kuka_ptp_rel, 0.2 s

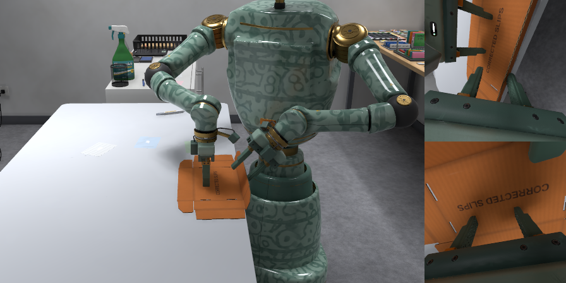R joints 79 17 -87 84 101 -102 -21, 508 -51 774, 0 0 -100, 86 51 0, 70. L joints 65 45 -79 114 63 -50 -62, 500 65 814, 38 -59 -71, -38 60 -70, 47. Torso joints 255. Base. Camera 1641 591 1405, -81 -45 -37, -48 88 0

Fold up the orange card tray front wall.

R: PTP_REL {A1 0.02, A2 -0.04, A3 -0.02, A4 0.00, A5 0.01, A6 -0.03, A7 0.06}
R: GRIP(70.8)
L: PTP_REL {A1 0.64, A2 -3.23, A3 -0.06, A4 -2.81, A5 0.08, A6 -0.69, A7 0.33}
L: GRIP(45.8)
